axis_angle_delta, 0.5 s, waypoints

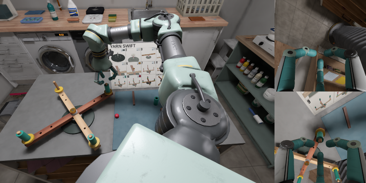R 470 -445 159, 0 0 -100, -91 42 0, 34, tips 0 -25 132, 22 12 133, -21 13 132. L 382 318 295, 0 0 -100, 3 -100 0, 22, tips 0 19 133, 17 -10 133, -16 -9 133. Base. Head -61 47. Camera 65 -70 635, 33 -59 -73, -87 -49 0

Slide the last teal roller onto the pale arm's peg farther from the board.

right position: -0.3 -0.2 0.0; rotation: 0.59 -0.80 -0.10 0.1; gripper: 3.3; thumb: 0.0 0.0 0.0; index: 0.0 0.0 0.0; middle: 0.0 0.0 0.0
left position: -0.3 -0.2 0.2; rotation: 0.62 -0.78 -0.03 0.2; gripper: 2.2; thumb: 0.0 0.1 0.0; index: 0.0 0.0 0.0; middle: 0.0 -0.1 0.0
base: 3.3 2.4 -2.9
